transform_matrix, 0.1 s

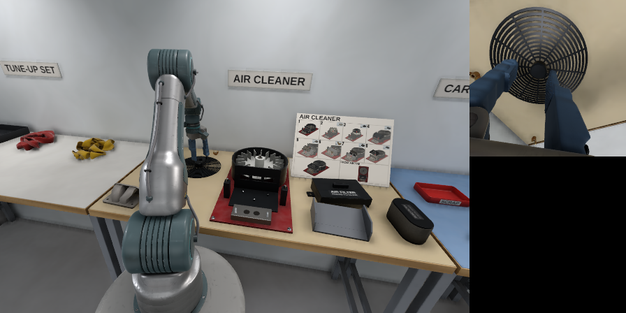R 625 -141 58, 0 0 -100, -37 93 0, 52. Base. Camera -322 -41 536, 85 -27 -45, -29 -96 2
matrix: -0.928 -0.372 -0.002 0.625 -0.372 0.928 -0.001 -0.141 0.002 0.000 -1.000 0.058; gripper: 0.052
base: 0.000 0.000 0.000

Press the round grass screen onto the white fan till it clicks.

matrix: -0.928 -0.371 -0.001 0.625 -0.371 0.928 -0.001 -0.141 0.001 0.000 -1.000 0.058
